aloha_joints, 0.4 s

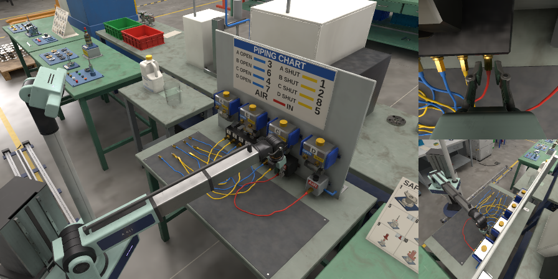R joints -46 98 218 218 4 -83 -12, 699 689 65, 14 23 -96, 85 -52 0, 26. Torso joints 519. Base. Camera 750 -449 1125, -27 75 -61, 95 31 -4
[-0.801, 1.714, 0.218, 0.218, 0.063, -1.448, -0.217, 0.27, 0.519, 0.000, 0.000, 0.000]

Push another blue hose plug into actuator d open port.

[-0.799, 1.726, 0.216, 0.216, 0.063, -1.458, -0.217, 0.29, 0.519, 0.000, 0.000, 0.000]
